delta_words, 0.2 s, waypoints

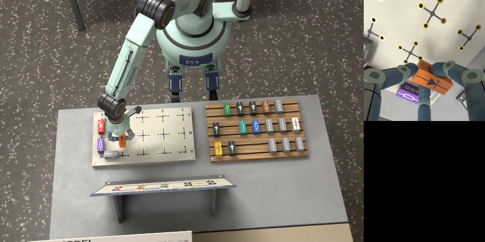R -246 1602 779, 1 100 1, 7 1 -100, 24, tips 0 -20 146, 18 10 146, -18 10 145. Base. Camera 2478, -1 89 46, 100 1 0

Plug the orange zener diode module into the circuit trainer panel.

R left 7 down 13 tipaway 0 close 15t500506498i490496496m510495496 B500500500
